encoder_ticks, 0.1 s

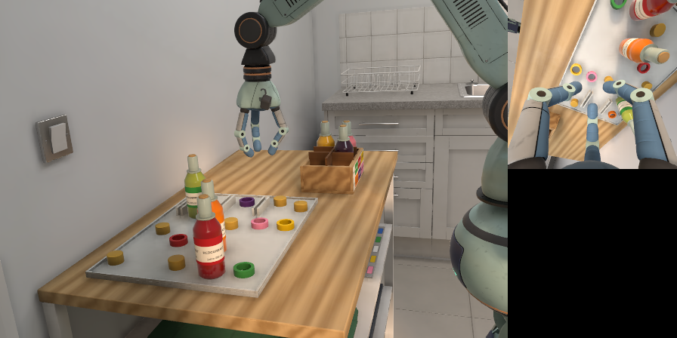R joints -2 18 98 0 55 3, 494 21 216, 4 1 -100, 100 -1 4, 38, tips 0 -27 146, 23 14 147, -23 14 146. Torso joints 304. Base. Camera 127 1021 478, 34 -90 -28, -94 -34 -8
2024,2255,3167,2053,2678,2077,38,0,-27,146,23,14,147,-23,14,146,304,0,0,2048

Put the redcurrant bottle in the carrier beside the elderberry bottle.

1956,2288,3111,2042,2710,2151,38,0,-27,146,23,14,147,-23,14,146,304,0,0,2048
